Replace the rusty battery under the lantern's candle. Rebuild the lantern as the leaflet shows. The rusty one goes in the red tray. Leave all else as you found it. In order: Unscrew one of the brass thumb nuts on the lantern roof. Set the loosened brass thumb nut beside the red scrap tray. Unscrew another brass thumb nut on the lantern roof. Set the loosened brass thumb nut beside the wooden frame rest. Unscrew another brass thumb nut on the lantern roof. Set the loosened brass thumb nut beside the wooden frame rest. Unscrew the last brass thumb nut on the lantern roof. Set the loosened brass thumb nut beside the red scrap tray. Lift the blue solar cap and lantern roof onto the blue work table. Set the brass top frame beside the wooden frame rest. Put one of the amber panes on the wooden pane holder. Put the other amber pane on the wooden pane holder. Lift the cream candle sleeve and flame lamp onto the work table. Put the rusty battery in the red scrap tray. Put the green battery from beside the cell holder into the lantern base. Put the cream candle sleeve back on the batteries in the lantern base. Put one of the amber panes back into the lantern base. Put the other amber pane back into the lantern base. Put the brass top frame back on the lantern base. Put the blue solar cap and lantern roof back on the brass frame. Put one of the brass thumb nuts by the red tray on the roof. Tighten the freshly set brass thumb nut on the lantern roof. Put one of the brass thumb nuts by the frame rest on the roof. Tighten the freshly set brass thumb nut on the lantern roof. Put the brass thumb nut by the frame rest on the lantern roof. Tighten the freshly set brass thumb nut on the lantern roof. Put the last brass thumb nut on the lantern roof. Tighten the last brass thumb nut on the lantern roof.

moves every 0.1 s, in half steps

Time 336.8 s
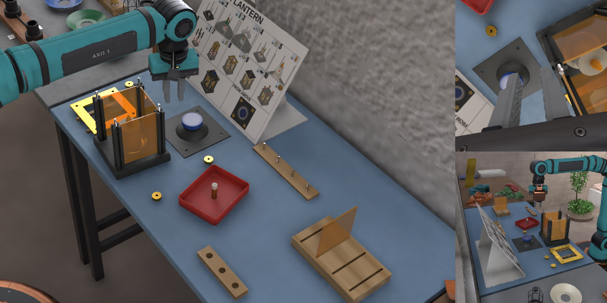C545 R480771563499600501403499476022

R626514400499552498500
R625514399498552498500
R626516399498552498500
R626514398498550498500
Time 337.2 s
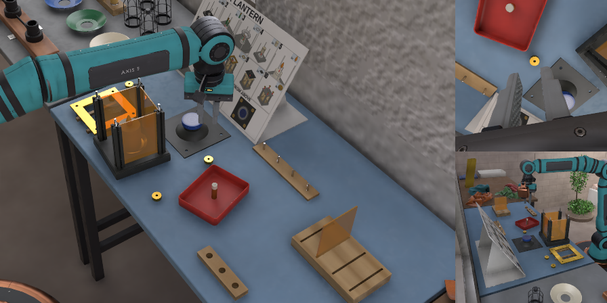C545 R499773549499600501400499502022

R624516399498548498500
R624516399500548498500
R625516399500546498500
R626514399499546498500
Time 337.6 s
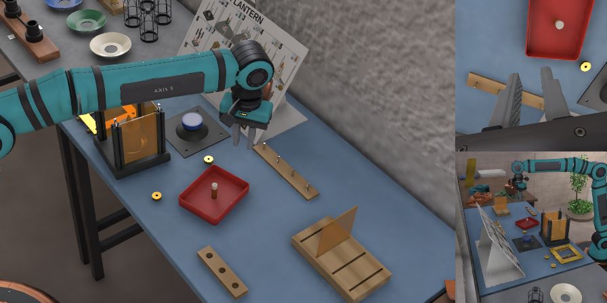C545 R522776530500600501406499533022

R626516399497544499500
R625516399497544499500
R625516401499544498500
R625516401499544498500
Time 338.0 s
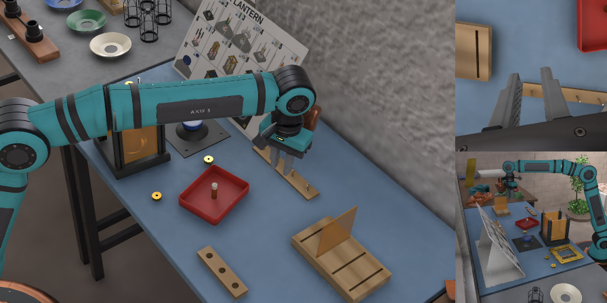C545 R543779513500600500417500556022

R626516401499542498500
R620514403499538498500
R609514412499536498500
R590510426500530500500
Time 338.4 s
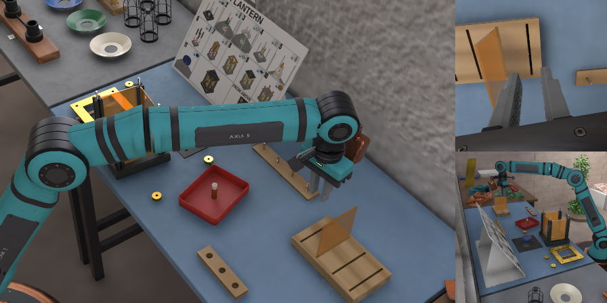C545 R564782498500600500432500573022

R569508444499522499500
R545504462498514499500
R522500479
hold
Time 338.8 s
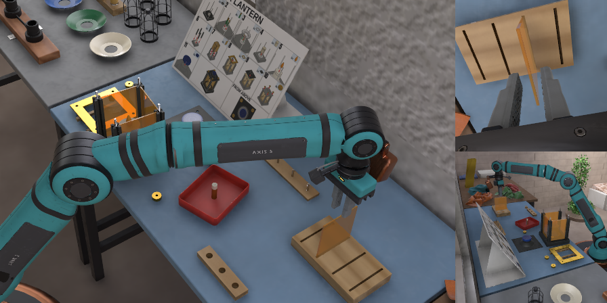C545 R573783490500600500440500580022

hold
R497498500500500500500
hold
R497500500
R498516499
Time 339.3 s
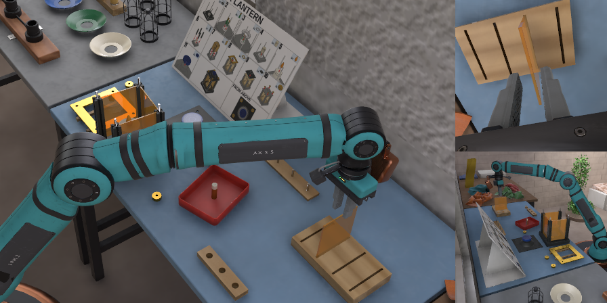C545 R574784490500600500441500580022

R498534499
R498544499
R497544500
R496528499
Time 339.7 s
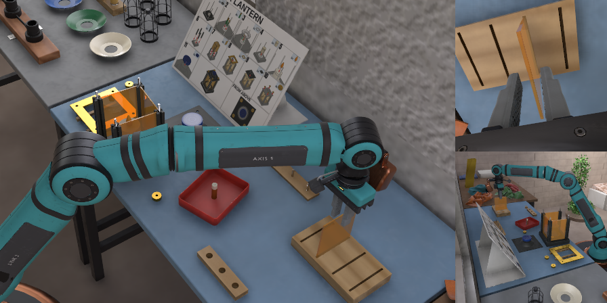C545 R574791490500600500441500580022

R496514499
hold
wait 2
R497496500500500500478
hold
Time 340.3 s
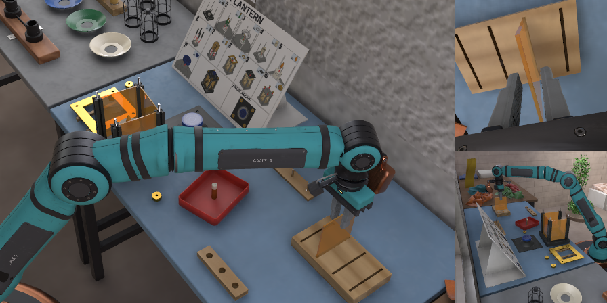C545 R574792490500600500441500580022

hold
hold
R498494499
R498478499
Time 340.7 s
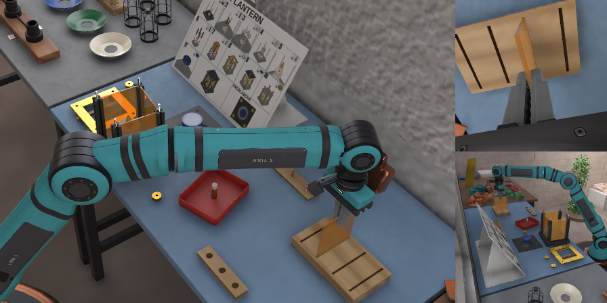C545 R574792490500600500441500580003

R497458498
R494432501
R488414503500498500500
R469408515500494500500
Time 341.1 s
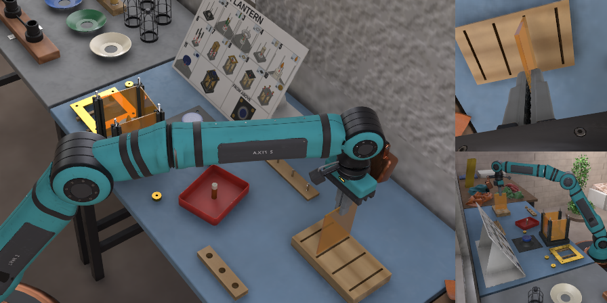C545 R573782490500600500440500580003

R441412529500488500500
R409424547500480500500
R383432558501474498500
R368444567500470500500
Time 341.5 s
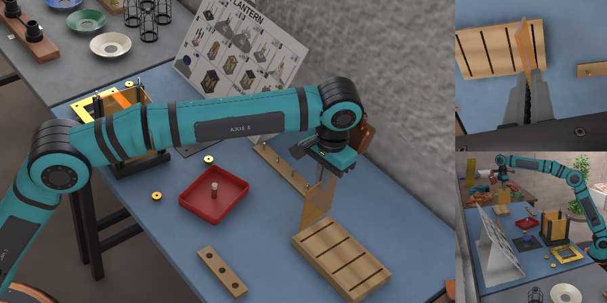C545 R559770498500600500431500573003

R362448569500468500500
R362452572500466500500
R361452571501466501500
R360452573501464502500
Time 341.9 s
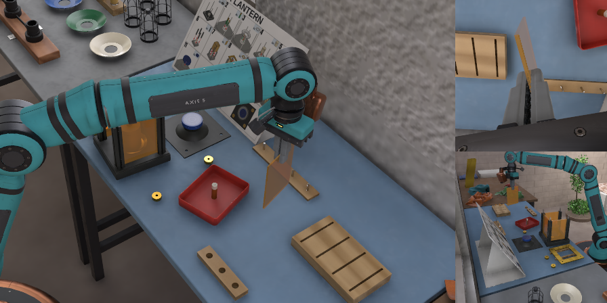C545 R536762510500600500419500558003

R360450570501464502500
R361450572500462500500
R361450572502462499500
R361450571502462499500
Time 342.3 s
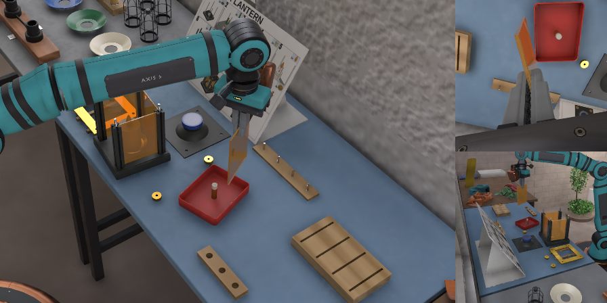C545 R513755522501600499408501539003

R361450570501462502500
R361452572501460502500
R360452574501458502500
R360452573501456502500
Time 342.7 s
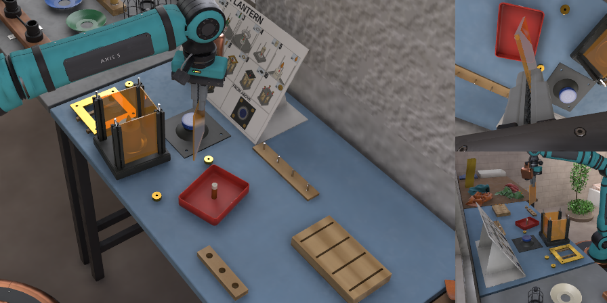C545 R491747534501600500401501517003

R360454573500456502500
R359460574502454502500
R361466572502452500500
R366476569502454500500
